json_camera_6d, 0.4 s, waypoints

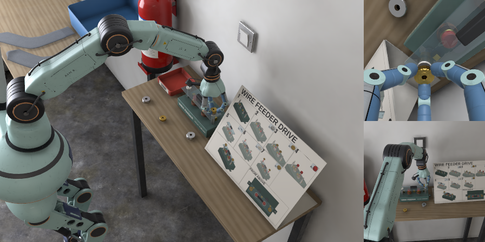R 122 -46 1729, 9 74 67, 72 -51 47, 20, tips 0 -18 146, 16 8 146, -16 9 146. Base. Camera 1361, 1 -68 -73
{"arm": {"position": [0.122, -0.046, 1.729], "rotation": [-0.691, -0.441, 0.573, 0.718, -0.512, 0.471], "gripper": 0.020, "thumb": [0.000, -0.018, 0.146], "index": [0.016, 0.008, 0.146], "middle": [-0.016, 0.009, 0.146]}, "base": [0.000, 0.000, 0.000]}

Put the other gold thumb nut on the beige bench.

{"arm": {"position": [0.122, -0.047, 1.728], "rotation": [-0.987, 0.153, -0.045, -0.135, -0.653, 0.745], "gripper": 0.006, "thumb": [0.000, -0.005, 0.140], "index": [0.000, -0.001, 0.138], "middle": [0.000, 0.001, 0.137]}, "base": [0.000, 0.000, 0.000]}
